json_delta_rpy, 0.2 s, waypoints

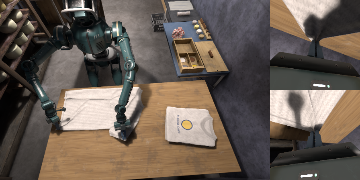R 642 -299 39, 48 -1 -88, 62 71 33, 4. L 764 205 70, 74 4 -67, -16 98 -12, 2. Base. Camera 989 292 1060, -52 2 -85, 7 100 -3

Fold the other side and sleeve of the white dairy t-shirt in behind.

{"right": {"position": {"x": 6.4, "y": -0.1, "z": -4.5}, "rotation": {"roll": 0.0, "pitch": -0.4, "yaw": 0.0}, "grip": 0.06}, "left": {"position": {"x": 9.8, "y": -0.4, "z": -9.4}, "rotation": {"roll": 0.0, "pitch": -1.2, "yaw": 0.1}, "grip": 0.00}}
